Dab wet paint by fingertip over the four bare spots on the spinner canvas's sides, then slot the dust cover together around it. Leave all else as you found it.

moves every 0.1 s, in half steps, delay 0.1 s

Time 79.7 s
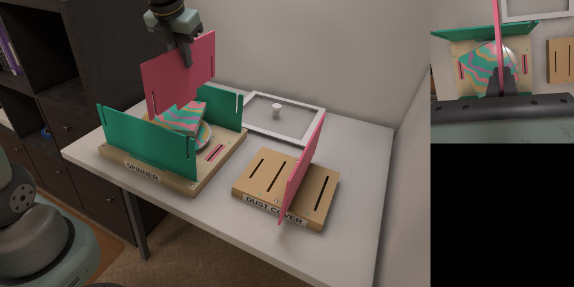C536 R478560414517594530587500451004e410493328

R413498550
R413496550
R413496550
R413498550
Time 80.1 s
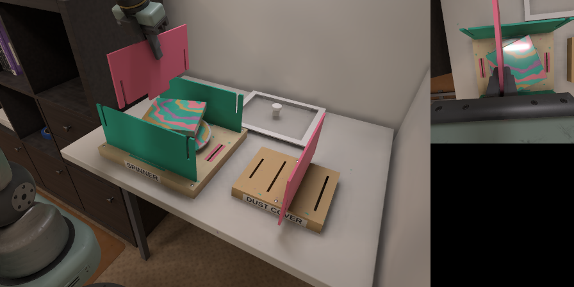C536 R459559425517594530587500450004e408493328

R420502545
R447520530
R477534514
R493526505
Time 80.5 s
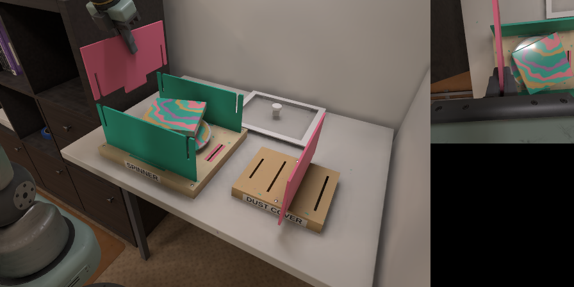C536 R445562433517594530587500450004e408493331

R498508500
hold
hold
R502508500
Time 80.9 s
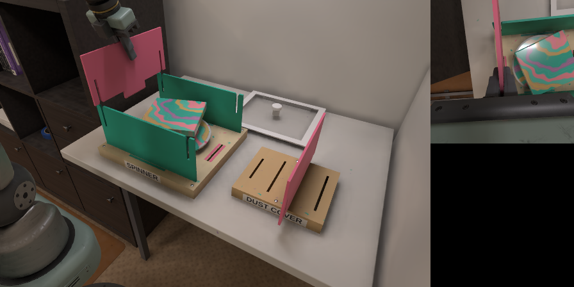C536 R444564433517594530587500451004e408493331

R502518500
R500530500
R500536500
R500546498
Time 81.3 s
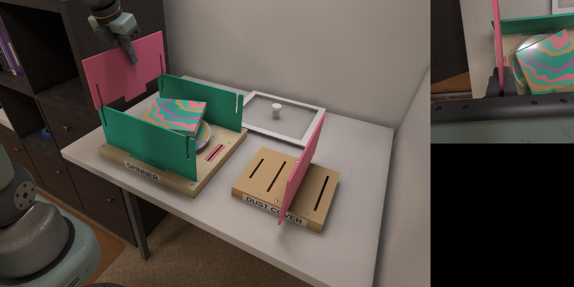C536 R444569433517594530587500451004e408493332

R500558498
R500568498
R500570498
R500568498
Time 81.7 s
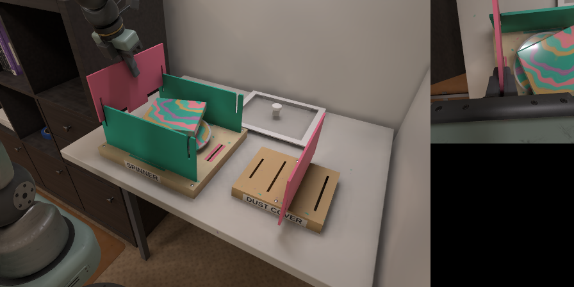C536 R444579433517594531587501451004e408493335

R500564498
R502552500
R504544503
R504532503
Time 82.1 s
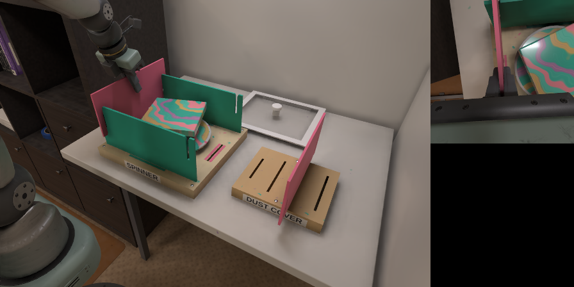C536 R444589433517594530587500451004e409493339

R504530503
R502522500
hold
hold
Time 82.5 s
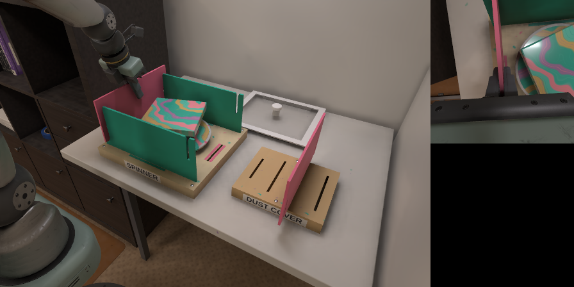C536 R444593433517594530587501451005e409493341

hold
R500516498
R500528498
R502534500
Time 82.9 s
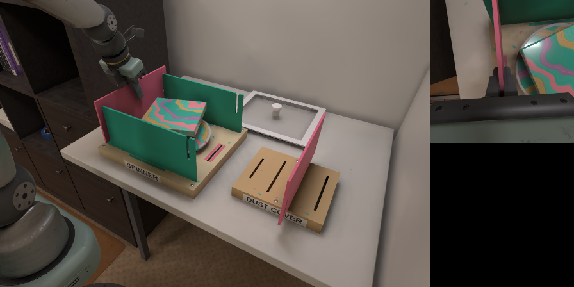C536 R444594433517594530587501451005e409493343

R502532498
R502526498
hold
hold
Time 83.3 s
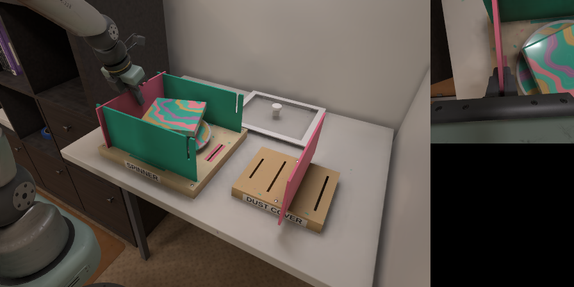C536 R444598434517594530587501451005e409493345

R500518498
R500524498
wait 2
R500514498
R500506498498500500526
R500504498
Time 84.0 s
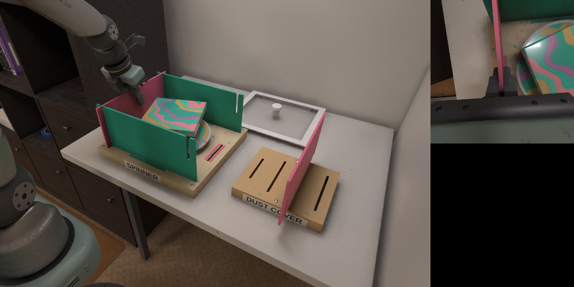C536 R444598434517594530587501451004e409493344

R502502500
hold
R500494500
R500472500
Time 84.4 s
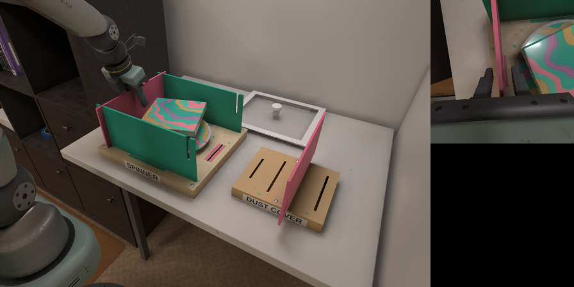C536 R445598433517594530587500451030e409493345

R500446500
R500422500
R507412497
R532428482
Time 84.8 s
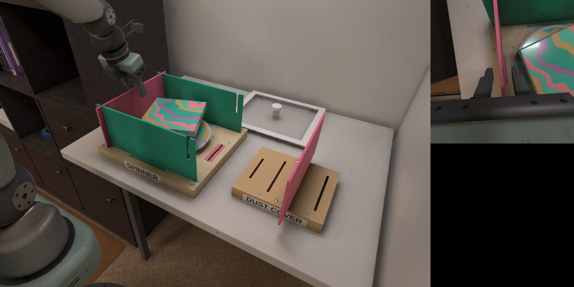C536 R445585433517594530587500451030e408493337

R560454465
R578478455
R585496452
R589502451
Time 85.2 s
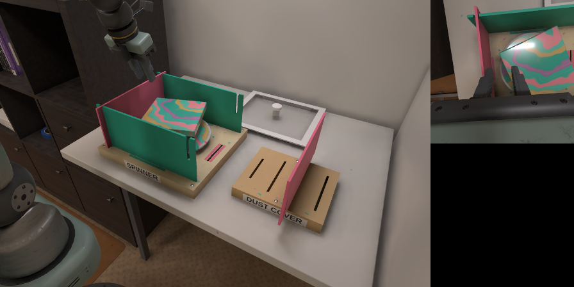C536 R458576425517594530587500451030e409493332

R590502449
R590502449
R589502451
R587502450
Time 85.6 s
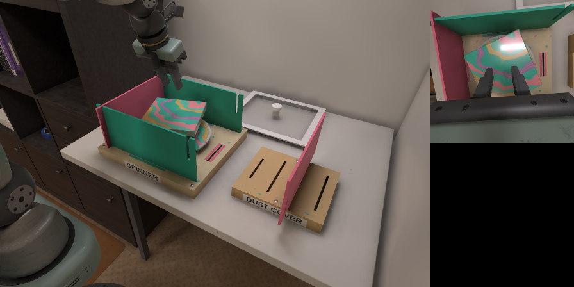C536 R478576414516594530587500451030e411493334

R588502448
R588502448
R589502451
R589502451
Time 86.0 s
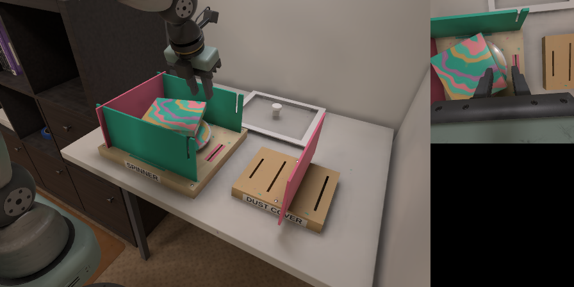C536 R497577403516594530587500451030e415493342

R589502451e534510556
R588500448e541514559
R587500452
R590502449
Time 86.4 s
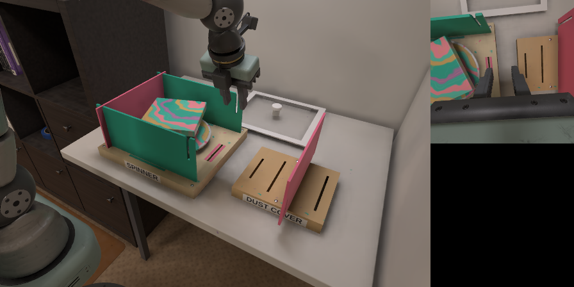C536 R517577392516594530587500451030e425496354

R588504448
R587502450
R587502450
R583502453
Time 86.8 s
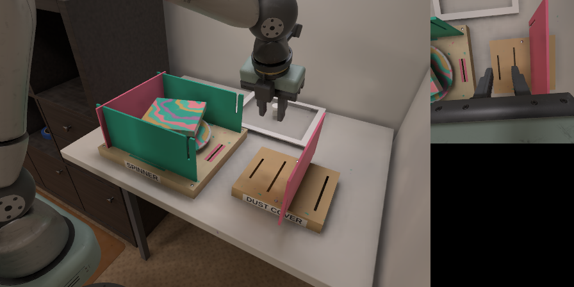C536 R537577381516594530587500451030e441503361

R571502459
R553500470
R535500480
R516500491
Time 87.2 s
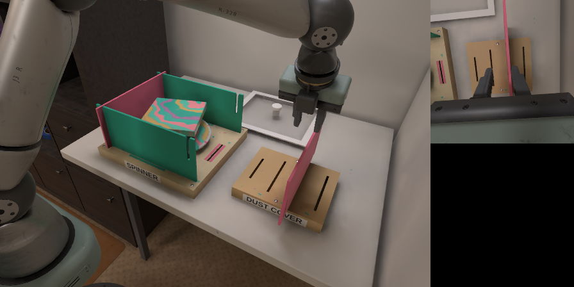C536 R550577373516594530587500451030e452509362

hold
hold
hold
hold
R500524502
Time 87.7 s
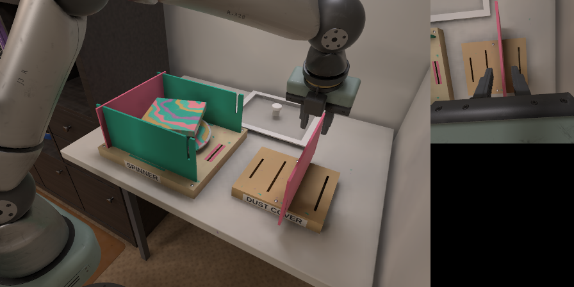C536 R552577372517594530587500451030e453509362

R500548502e508510512
R500562500e511512515
R500564500e512512511
R500556500
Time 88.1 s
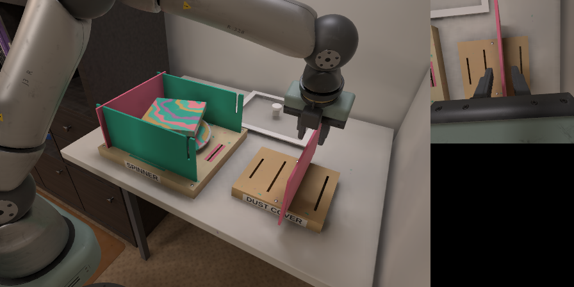C536 R552588372517594530587500451030e455511364

R500544500
R500528498
R500520500
hold
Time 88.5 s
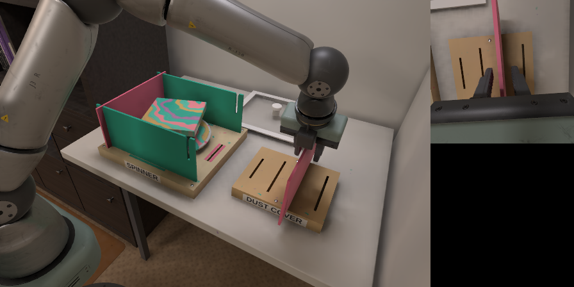C536 R552597372517594530587500451030e457513365

R500502500
R500500500500500500469
hold
hold
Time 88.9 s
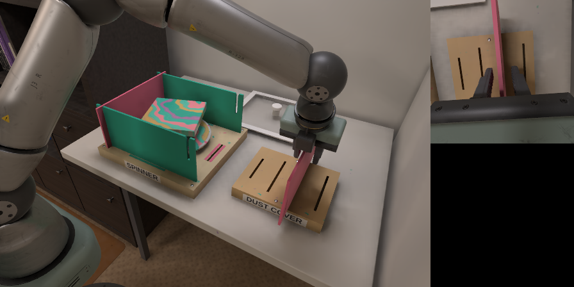C536 R552597372517594530587500451007e457513365

hold
hold
hold
R500474500
R500446500
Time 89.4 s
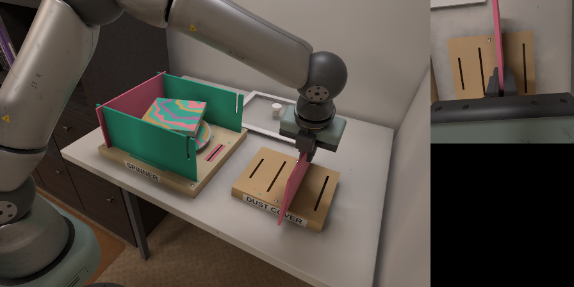C536 R552595372517594530587500451004e456513364

R500422500
R500408500
R498398498
R495398503e483488493
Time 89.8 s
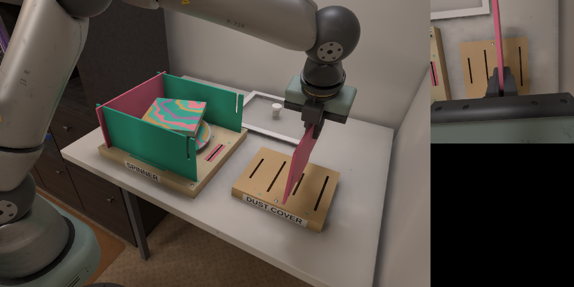C536 R551576372517594529587500451004e452509361

R472414517e464480497
R445434532
R422460544
R413484550
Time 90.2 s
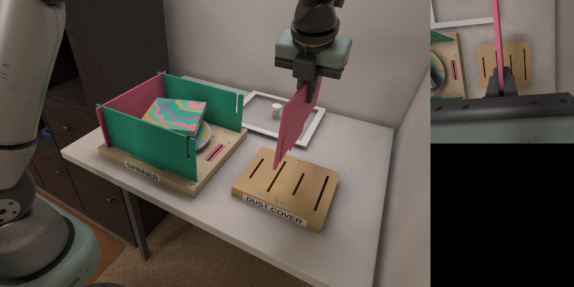C536 R541561378517594530587500451004e440503360

R406494553
R406494553
R406494553
R408494553
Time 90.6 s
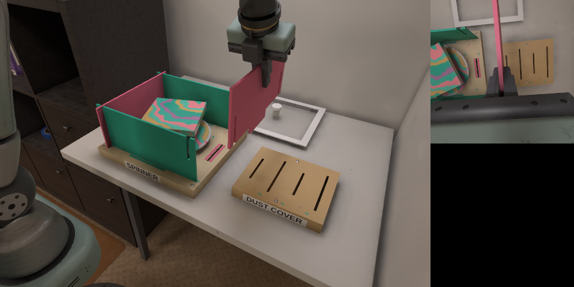C536 R520560390517594530587500451004e423495350

R408494551
R415498548
R442516533
R472534517
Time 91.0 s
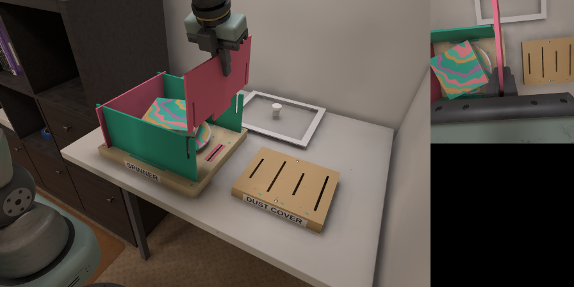C536 R503561400517594529587500451004e414493339

R491526506
R496508501
hold
hold
R502508498
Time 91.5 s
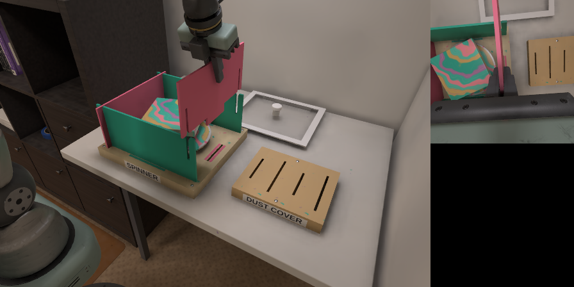C536 R501564401517594530587500451004e414493339

R502518498
R502528498
R502536500
R500546500
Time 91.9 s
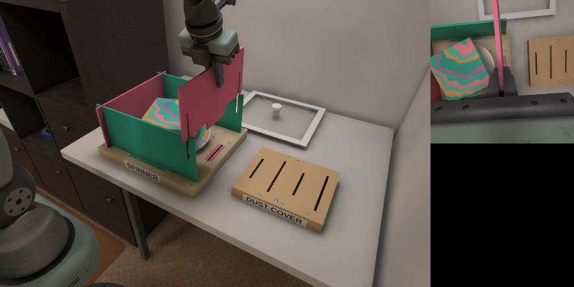C536 R502569400517594530587500451004e415493341

R498556500
R500562500
R500564500
R498562500
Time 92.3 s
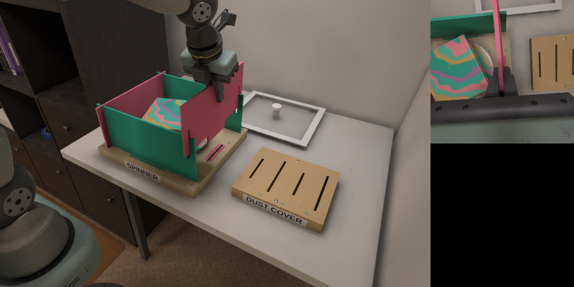C536 R502580401517594530587500451005e417494345

R498556498
R500546498
R504534501
R502526500
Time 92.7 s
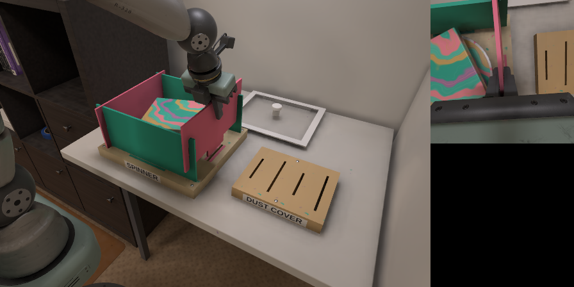C536 R502590400516594530587500451004e419495349

R502524500
R500514498
hold
hold
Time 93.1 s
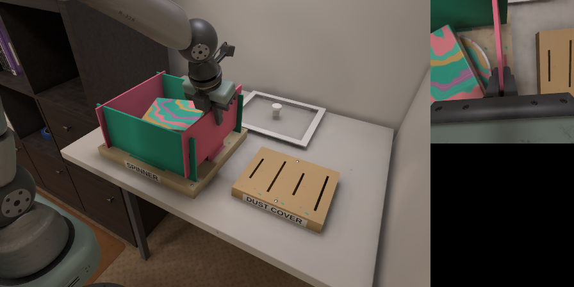C536 R502593401516594529587500451004e420495350

R502514498
R502526498
R500532498
R500532498
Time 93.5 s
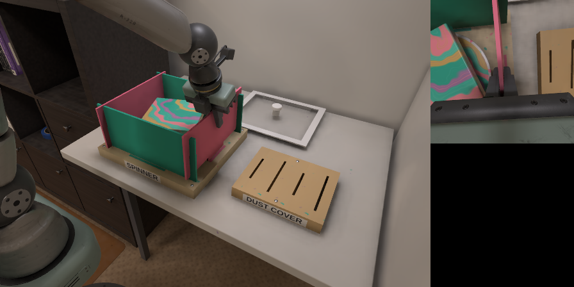C536 R502596401516594530587500451005e421495352

R500522498e503504517
hold
hold
hold
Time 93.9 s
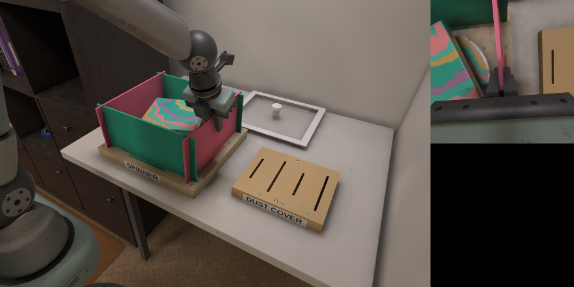C536 R502598401516594530587500451004e421496354

R500508498
R500504498500500500526
R502502498
hold
hold
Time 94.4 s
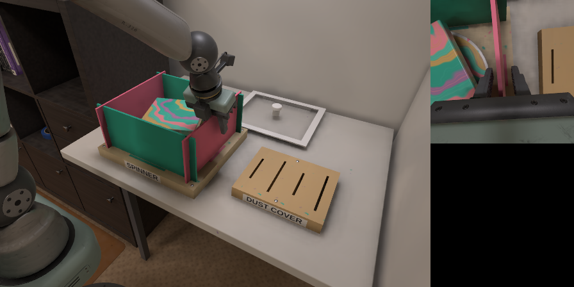C536 R502598400516594530587500451030e421496354

R498494500
R500472500
R500444500
R502418502
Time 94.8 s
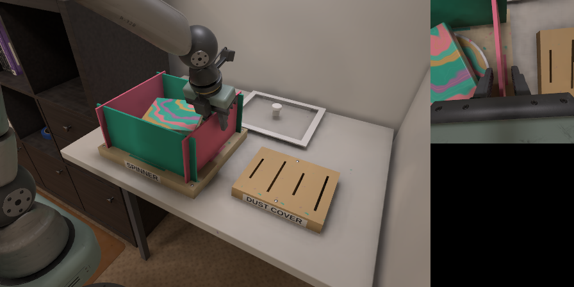C536 R502592400516594530587500451030e419495350

R507410507500500498506
R526430532505496497500
R549460559509490498508
R564486576511488498500
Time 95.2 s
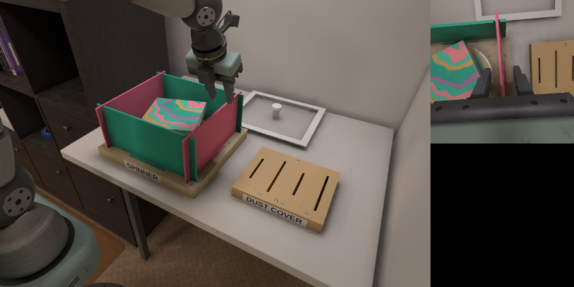C536 R508576407517593533589500454044e419495351

R570498579511488494508
R572502580511488494500
R569502581513488495507
R571502582513488495500
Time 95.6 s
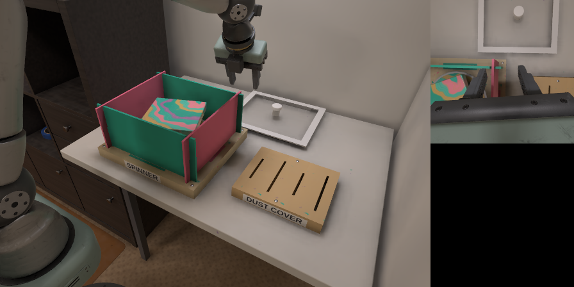C536 R523576425516589543593501462059e432502367

R571502582513488495508e564548558
R569506581513488495500e565552554
R568510579513488495504
R565528572511490494500
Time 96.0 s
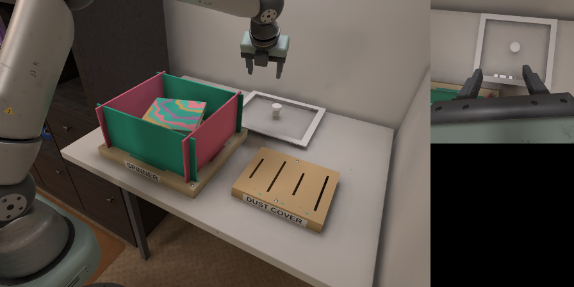C536 R538577442515584552596501471071e446514379

R560548567509494496500
R548568555
R539578540
R529568530
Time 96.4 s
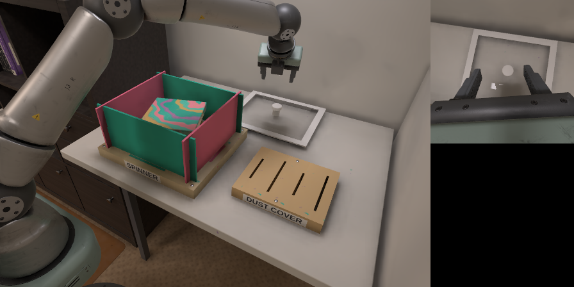C536 R549591454514582555597500474071e459527386

R518550520
R508526510
hold
hold
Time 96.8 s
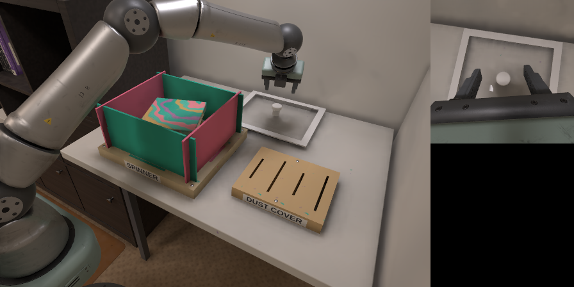C536 R551597457515582555597500474071e462532388

hold
R500524500
R500546500
R502560500e508520512
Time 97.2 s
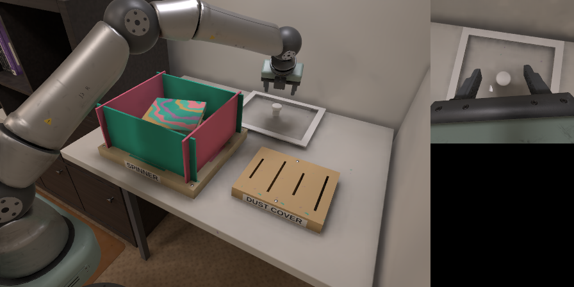C536 R551602457515582556597500474071e463533388

R500560500e508520512
R500550500e507516507
R500536498
R500524500
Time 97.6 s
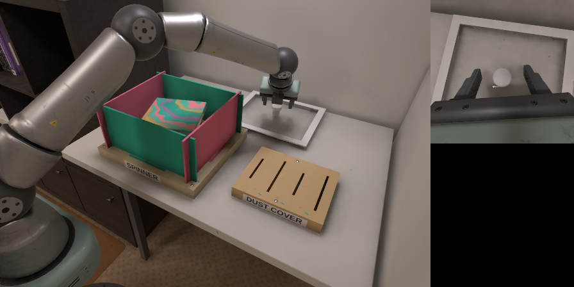C536 R551613457515582556597500474071e464537390

R500516500
R500508500
hold
hold
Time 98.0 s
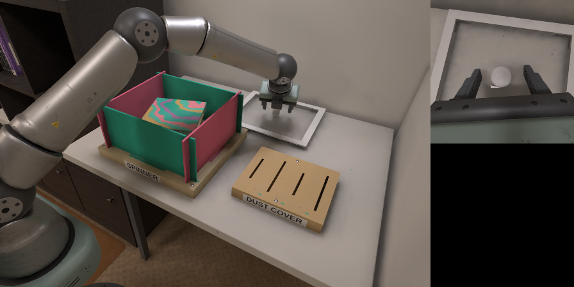C536 R551615457515582555597500474071e465537390

R500500500500498500460
R500500500500498500460
R500500500500500500460
R500500500500500500461
hold
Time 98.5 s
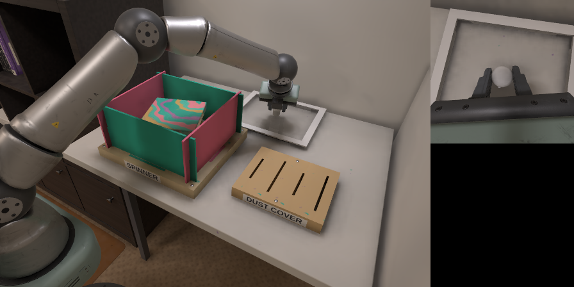C536 R551615457514582556597500475033e465538390

hold
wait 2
R500476500
R500452500
R500424500
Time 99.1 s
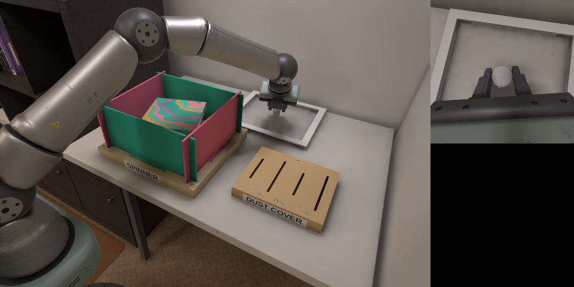C536 R551612457514582555597500475033e464536390

R500408500
R498396500
R500394500
R500396500
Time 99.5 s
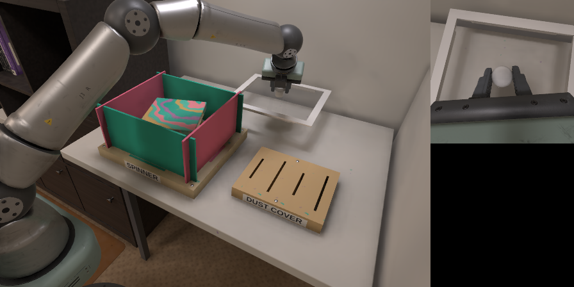C536 R551592457514582555597500475033e461531387

R496400497e491486494
R476416487
R451440478
R430466463
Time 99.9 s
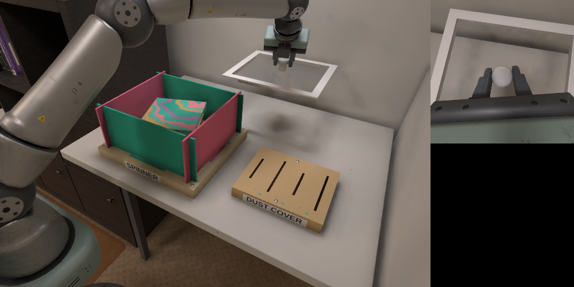C536 R548573456514582556597500475033e455523384

R415490456
R407498453
R405498452
R407498453
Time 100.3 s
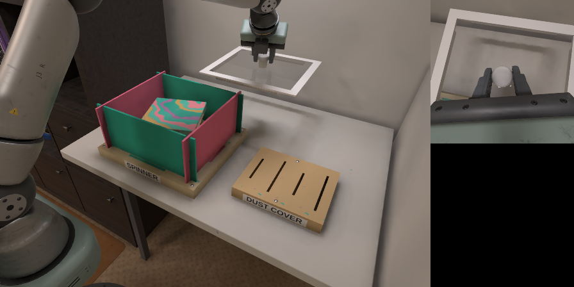C536 R529570446515582556597500475033e437507373

R408500451
R409500453
R409498453
R409498453
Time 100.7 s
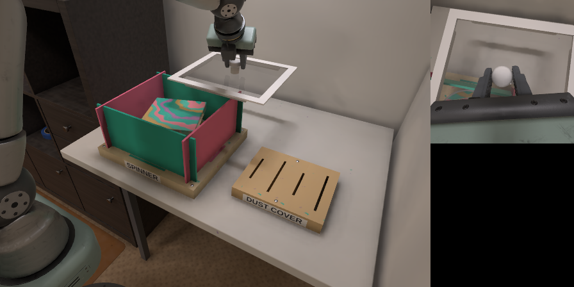C536 R509571436515582556597500475033e423497357

R407498453
R407498453
R409498453
R411498456
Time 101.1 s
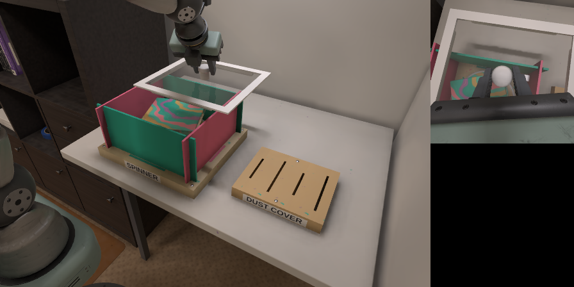C536 R488571425515582556597500475033e412493336

R416500459
R443510470
R469520484
R487516493
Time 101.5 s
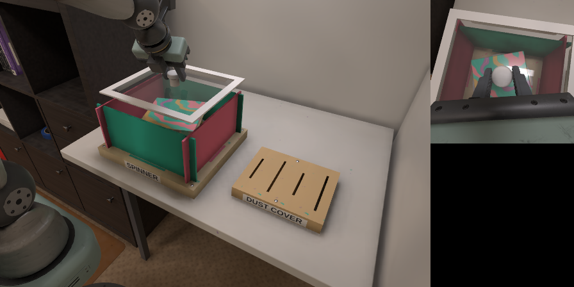C536 R473572418515582556597500475033e406493323

hold
hold
R502500500
hold
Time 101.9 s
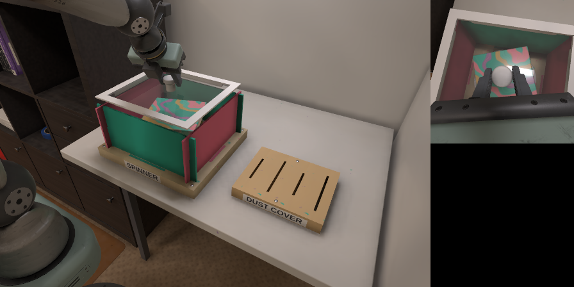C536 R472574417514582556597500475033e406493323

R500506500
R500514502
R500518502
R500518500
